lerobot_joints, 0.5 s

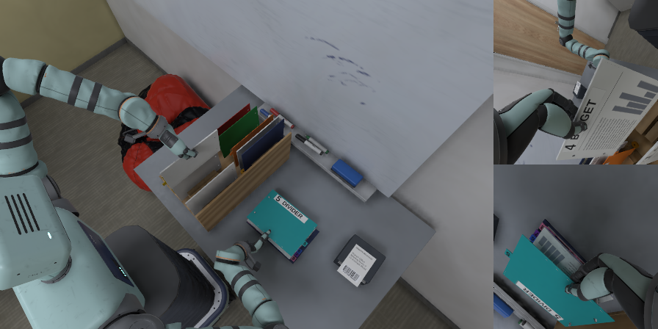R joints 58 55 -93 118 21 -81 -50, 482 -190 819, 100 4 -7, -7 1 -100, 0, tips 14 36 104, 18 44 105, 5 45 105. L joints 159 57 -147 122 6 18 77, 437 81 1124, 40 -1 -92, 1 100 -1, 0, tips 14 -33 104, 20 -44 105, 4 -45 105. Torso joints 252. Base. Camera 308 -381 1872, 26 37 -89, 73 -68 -8
{"right_j1.pos": 57.9, "right_j2.pos": 55.1, "right_j3.pos": -92.9, "right_j4.pos": 117.8, "right_j5.pos": 21.0, "right_j6.pos": -81.0, "right_j7.pos": -50.4, "right_grip.pos": 0, "right_thumb_x.pos": 13.9, "right_thumb_y.pos": 35.6, "right_thumb_z.pos": 104.2, "right_index_x.pos": 18.2, "right_index_y.pos": 43.6, "right_index_z.pos": 105.2, "right_middle_x.pos": 5.0, "right_middle_y.pos": 44.8, "right_middle_z.pos": 104.6, "left_j1.pos": 159.0, "left_j2.pos": 56.8, "left_j3.pos": -146.7, "left_j4.pos": 121.9, "left_j5.pos": 5.9, "left_j6.pos": 17.9, "left_j7.pos": 77.2, "left_grip.pos": 0, "left_thumb_x.pos": 13.6, "left_thumb_y.pos": -32.7, "left_thumb_z.pos": 104.3, "left_index_x.pos": 19.7, "left_index_y.pos": -43.5, "left_index_z.pos": 105.0, "left_middle_x.pos": 3.6, "left_middle_y.pos": -45.2, "left_middle_z.pos": 104.8, "t1.pos": 252.4, "forward.pos": 0.0, "left.pos": 0.0, "turn_left.pos": 0.0}

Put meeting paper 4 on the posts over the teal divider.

{"right_j1.pos": 57.6, "right_j2.pos": 55.0, "right_j3.pos": -93.0, "right_j4.pos": 117.8, "right_j5.pos": 20.7, "right_j6.pos": -81.1, "right_j7.pos": -50.3, "right_grip.pos": 0, "right_thumb_x.pos": 20.1, "right_thumb_y.pos": 64.9, "right_thumb_z.pos": 87.9, "right_index_x.pos": 15.9, "right_index_y.pos": 23.8, "right_index_z.pos": 94.4, "right_middle_x.pos": 4.4, "right_middle_y.pos": 36.0, "right_middle_z.pos": 99.7, "left_j1.pos": 159.1, "left_j2.pos": 56.8, "left_j3.pos": -146.8, "left_j4.pos": 121.9, "left_j5.pos": 6.0, "left_j6.pos": 17.9, "left_j7.pos": 77.2, "left_grip.pos": 0, "left_thumb_x.pos": 15.7, "left_thumb_y.pos": -49.9, "left_thumb_z.pos": 97.1, "left_index_x.pos": 17.1, "left_index_y.pos": -32.9, "left_index_z.pos": 100.1, "left_middle_x.pos": 3.9, "left_middle_y.pos": -39.6, "left_middle_z.pos": 102.1, "t1.pos": 252.4, "forward.pos": 0.0, "left.pos": 0.0, "turn_left.pos": 0.0}
